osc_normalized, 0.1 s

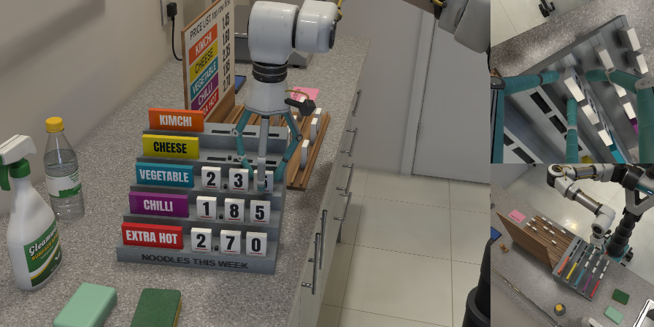R 453 -61 124, 4 0 -100, 79 61 3, 41, tips 0 -27 199, 24 14 199, -23 13 200. Base. Camera 227 921 728, 22 -84 -49, -97 -26 0

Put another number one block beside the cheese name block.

[-0.005, -0.004, 0.075, 0.001, 0.002, 0.014, 0.53, 0.000, 0.000, 0.000, 0.000, 0.000, 0.000, 0.000, 0.000, 0.000, 0.000, 0.000, 0.000]
